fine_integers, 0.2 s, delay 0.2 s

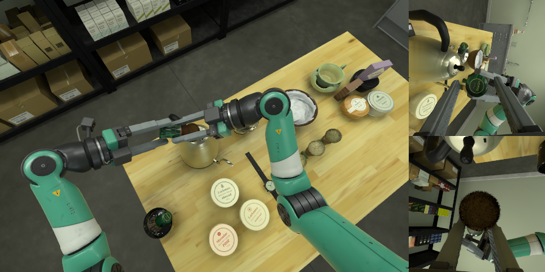R 458 -46 259, 32 84 -44, -94 33 -4, 34. L 466 -18 268, 6 -91 -41, 24 -38 89, 58. Base. Head -26 69. Camera 250 -24 736, 33 -16 -93, -44 -90 0
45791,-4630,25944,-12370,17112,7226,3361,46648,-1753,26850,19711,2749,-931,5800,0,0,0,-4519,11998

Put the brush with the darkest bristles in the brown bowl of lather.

45796,-4631,25965,-12367,17106,7227,1769,46667,-1802,26778,19710,2752,-925,1722,3,-3,3,-4495,11998
